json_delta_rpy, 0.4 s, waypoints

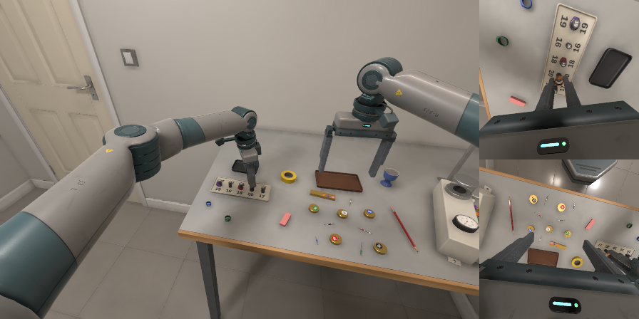R 689 -220 1063, 0 0 -100, 0 100 0, 128. L 787 56 900, 4 -13 -99, 95 32 0, 22. Camera 145 11 1466, 80 11 -59, 14 -99 0

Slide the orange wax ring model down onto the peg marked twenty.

{"right": {"position": {"x": 0.0, "y": -0.3, "z": -0.1}, "rotation": {"roll": 0.0, "pitch": -0.1, "yaw": 0.0}}, "left": {"position": {"x": -0.1, "y": -0.6, "z": -5.8}, "grip": 0.17}}
